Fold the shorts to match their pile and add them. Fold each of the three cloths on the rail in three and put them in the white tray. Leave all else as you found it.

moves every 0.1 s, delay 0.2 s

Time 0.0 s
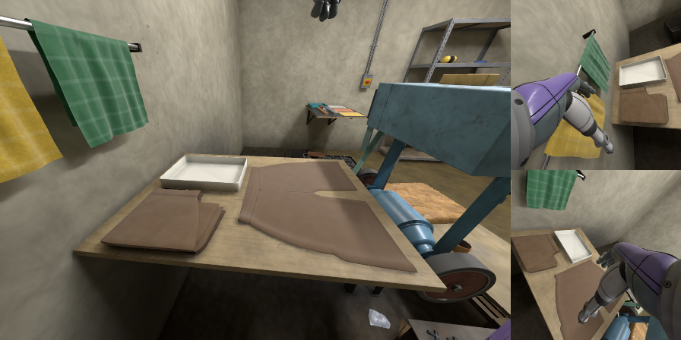C529 R532478322500600500458500591096t515488623i521606624m504606625r487607622e592477270 L423472300500600500542500409096t515512623i521394624m504394625r487393622e417483236 E475529

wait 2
R500501501500501502500
R499501503499502504500
R498502505498503507500
R497503507498505509500
R497505509497506512500
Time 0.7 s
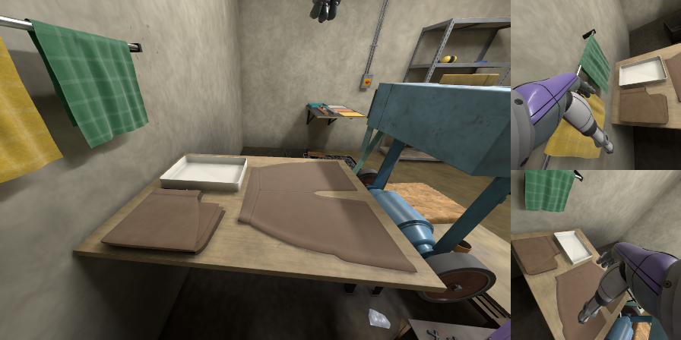C529 R531478323496600499459499591096t515488623i521606624m504606625r487607622e592478270 L423472300500600500542500409096t515512623i521394624m504394625r487393622e417483236 E475529

R497505511496507514500
R496505513495509517500e510509501
R495505514494511520500e512511500
R495505514492511523500e514514502
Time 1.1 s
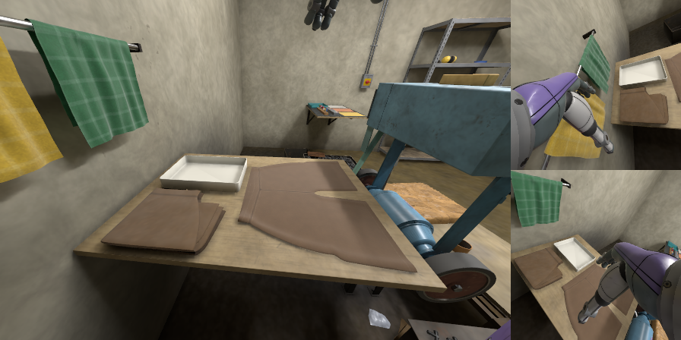C529 R529480327477597495469497595096t515488623i521606624m504606625r487607622e595481272 L423472300500600500542500409096t515512623i521394624m504394625r487393622e416483236 E475529

R495506516490512526500e515517505
R495505518489513528500e515519505
R495504520486514530500e515521505
R496503521484515533500e515523505
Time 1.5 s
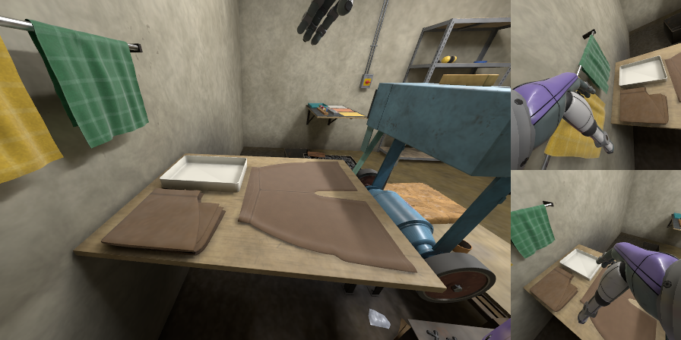C529 R525482333444582490486502599096t515488623i521606624m504606625r487607622e600486273 L423472300500600500542500409096t515512623i521394624m504394625r487393622e416483236 E475529

R498504522481515535500e516525505
R500504523478514537500e516527505
R503504524475514540500
R505505525473514541500
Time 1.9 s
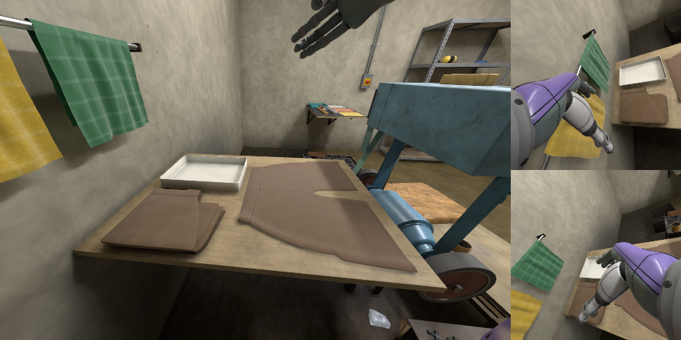C529 R523482342410543489501526597096t515488623i521606624m504606625r487607622e607496275 L423472300500600500542500409096t515512623i521394624m504394625r487393622e417483236 E475529

R508506526470513542500
R512509528467512545500
R515513528465510546500
R516518528463508548500
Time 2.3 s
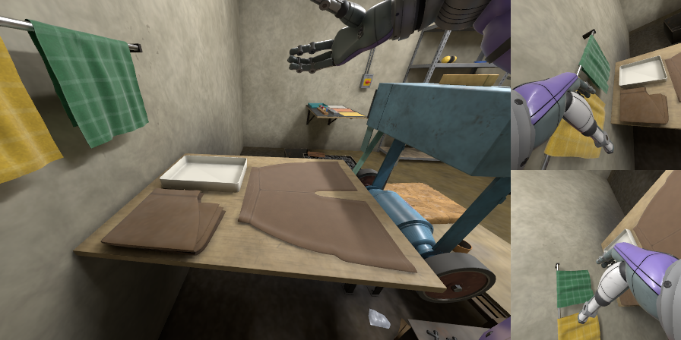C529 R525482354402480504491562578096t515488623i521606624m504606625r487607622e613509278 L423472300500600500542500409096t515512623i521394624m504394625r487393622e416483236 E475529

R518524529461507550500
R519530528460505551500
R518537526459503552500
R516544523459501554500
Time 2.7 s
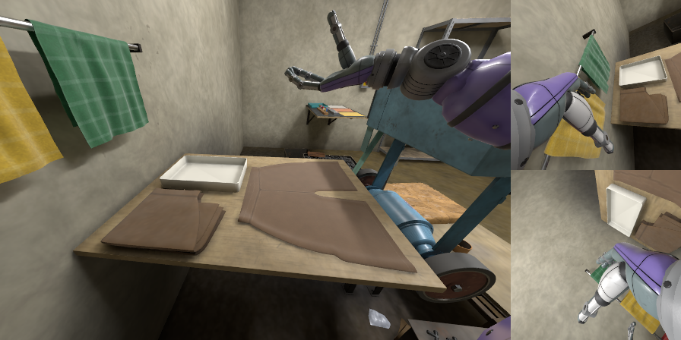C529 R534488367438432540446573541096t515488623i521606624m504606625r487607622e616526280 L423472300500600500542500409096t515512623i521394624m504394625r487393622e416483236 E475529

R514551521458500556500e496543504
R511554517459499557500e494543502
R508553514460498558500e492538502
R505553512460499560500e490534503
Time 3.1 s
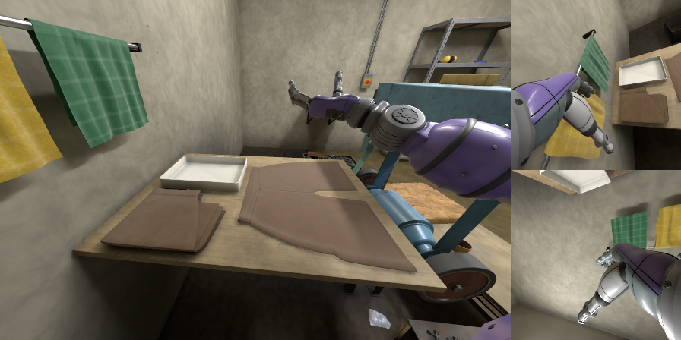C529 R542508379493443582403524509096t515488623i521606624m504606625r487607622e616543281 L423472300500600500542500409096t515512623i521394624m504394625r487393622e417482236 E475529

R503552510461499561500e489529504
R500550509462500561500e488525505
R498551509462503562500e486524507
R493555511460507562500e480524513
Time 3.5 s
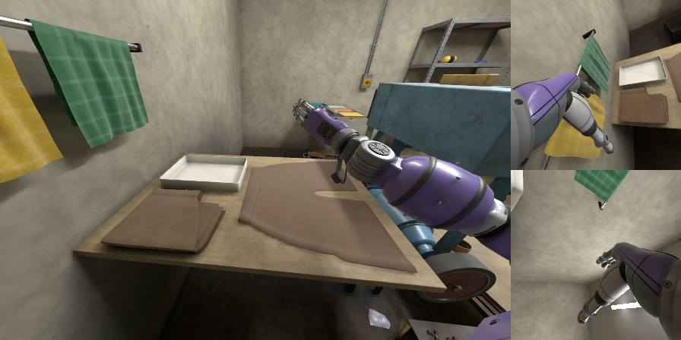C529 R545533384516506599419444517096t515488623i521606624m504606625r487607622e612558283 L423472300500600500542500409096t515512623i521394624m504394625r487393622e417483236 E475529

R488557516461511553500e474522519
R484545519469510532500e469516524
R480532520476506515500e468509526
R474524517479502507500e467503528
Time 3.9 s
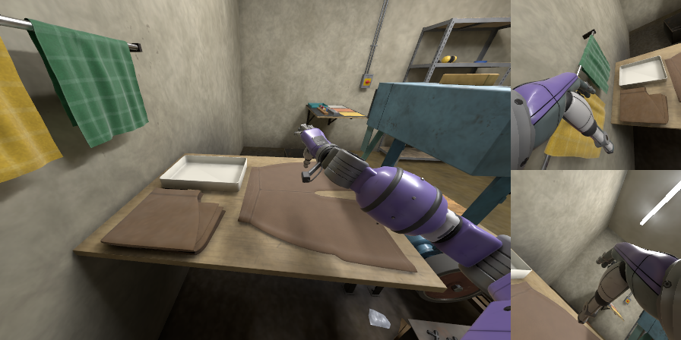C529 R540559389496564576483424563096t515488623i521606624m504606625r487607622e603568288 L423472300500600500542500409096t515512623i521394624m504394625r487393622e417482236 E475529

R467517513481499504500e466498528
R463512509482497502500e466493527
R459507505483495501500e466489526
R459502500485494499500e468486523
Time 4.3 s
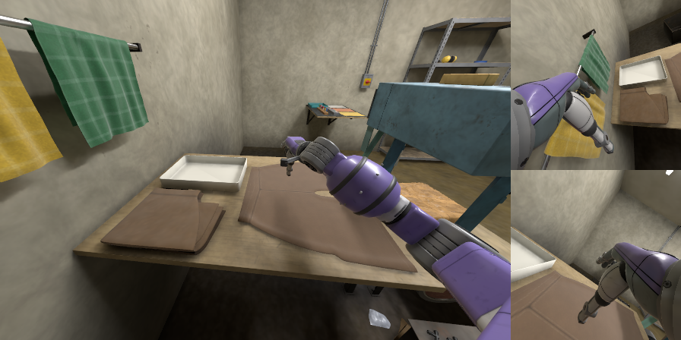C529 R528569395489584553492446584096t515488623i521606624m504606625r487607622e589570299 L423472300500600500542500409096t515512623i521394624m504394625r487393622e417482236 E475529

R460497497486493498500e469483521
R462493495487493498500e471481519
R464490492489492497500e474480516
R466488491490492496500e475479514
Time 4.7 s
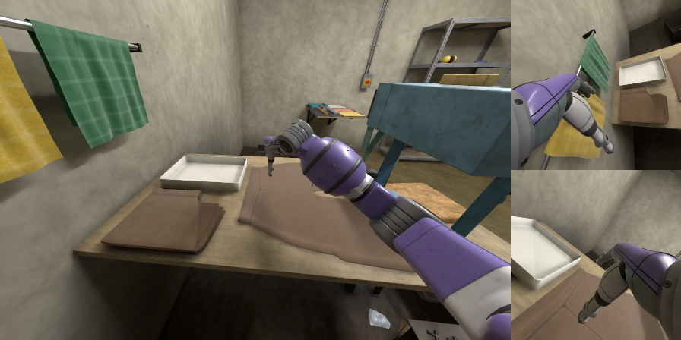C529 R510570394487594531483467593096t515488623i521606624m504606625r487607622e575565309 L423472300500600500542500409096t515512623i521394624m504394625r487393622e417483236 E475529

R470487490491493496500e477478512
R473486489492493496500e479480509
R479487489493493496500e483480507
R483489489493494496500e485481506
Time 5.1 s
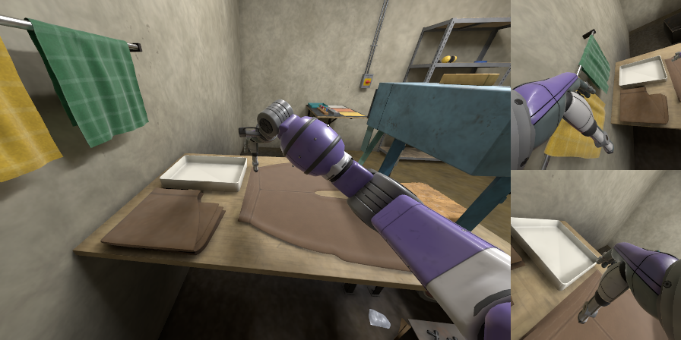C529 R496565389490598516471482594096t515488623i521606624m504606625r487607622e563555316 L423472300500600500542500409096t515512623i521394624m504394625r487393622e417482236 E475529

R488491490494495495500e488484504
R491493491495495495500e491485503
R494494493495496496500e494486502
R497496494496497497500e496491501
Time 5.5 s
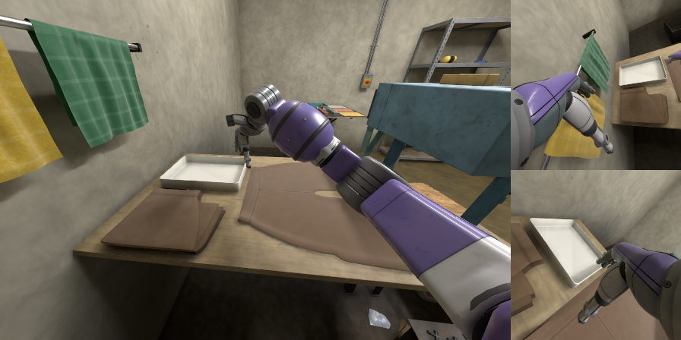C529 R490561384496600506462493592096t515488623i521606624m504606625r487607622e557548318 L423472300500600500542500409096t515512623i521394624m504394625r487393622e417483236 E475529

R498496496497498498500e498493500
R499497497
hold
hold
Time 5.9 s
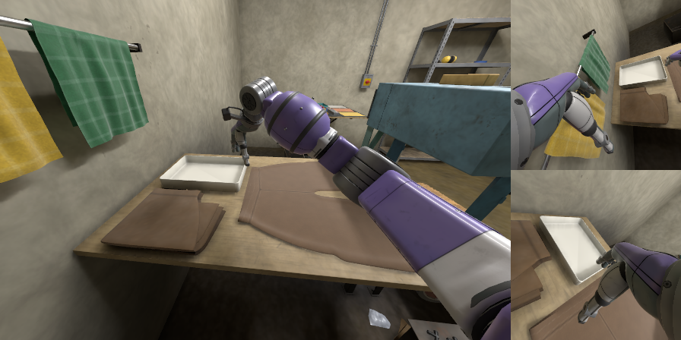C529 R489559381500600501458499591096t515488623i521606624m504606625r487607622e554543319 L423472300500600500542500409096t515512623i521394624m504394625r487393622e417482236 E475529

hold
B503499498
B510497491
B521494482
B532491472
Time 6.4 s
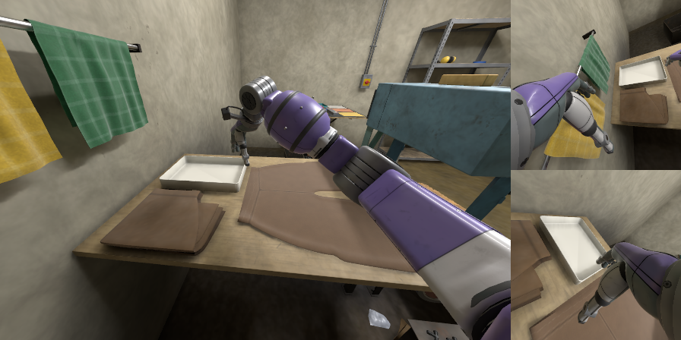C529 R489559381500600501458499591096t515488623i521606624m504606625r487607622e554543319 L423472300500600500542500409096t515512623i521394624m504394625r487393622e416483236 E475529

B541488465
B549486458
B556483452
B561481446
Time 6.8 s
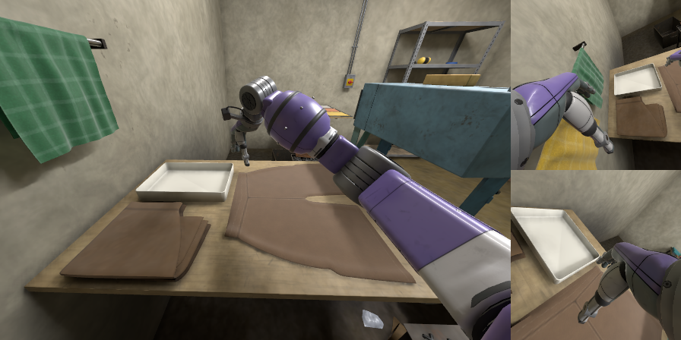C529 R489559381500600500458499591096t515488623i521606624m504606625r487607622e553543317 L423472300500600500542500409096t515512623i521394624m504394625r487393622e417483232 E475529

B563480444
B565480444
B565480444
B563480445
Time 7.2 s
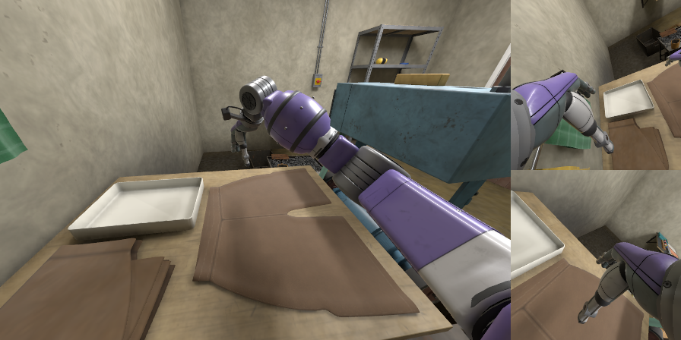C529 R489559381500600500458500591096t515488623i521606624m504606625r487607622e553543316 L423472300500600500542500409096t515512623i521394624m504394625r487393622e417482230 E475529

B559481447
B553484453
B547486459
B538489467
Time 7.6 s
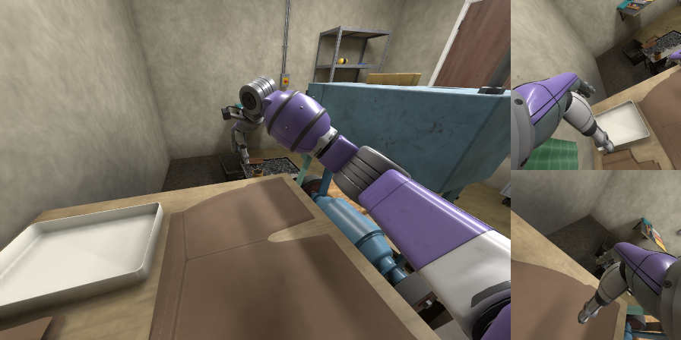C529 R489559381500600500458500591096t515488623i521606624m504606625r487607622e553543316 L423472300500600499542499409096t515512623i521394624m504394625r487393622e417482230 E475529

B529492475
B520494483
B510497491
hold
